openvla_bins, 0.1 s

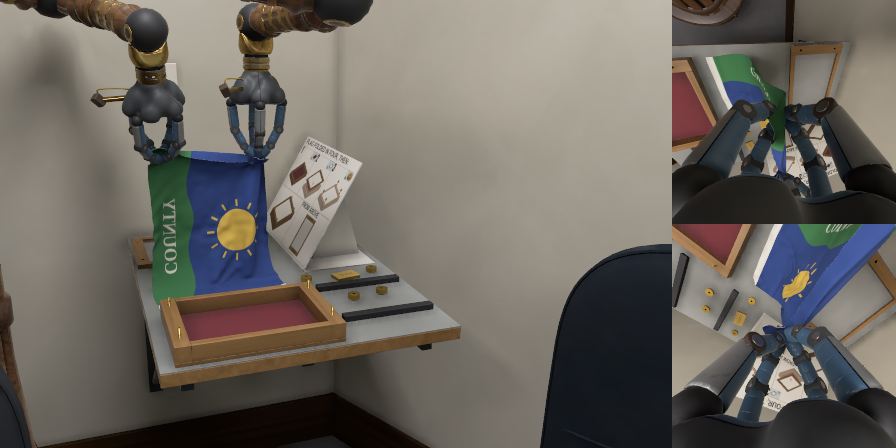R -180 -170 1547, -2 96 28, -24 -28 93, 0, tips 0 -5 178, 12 0 179, 5 12 177, -11 2 180. L -387 -150 1471, -7 80 59, -90 -30 31, 4, tips 0 12 175, 10 -1 174, 1 -12 174, -10 1 173. Base. Camera 587, 1 -96 -29

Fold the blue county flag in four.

125 133 137 128 125 127 0 128 128 128 128 128 128 128 128 128 128 128 128 125 134 137 129 126 130 0 128 128 128 128 128 128 128 128 128 128 128 128 128 128 128
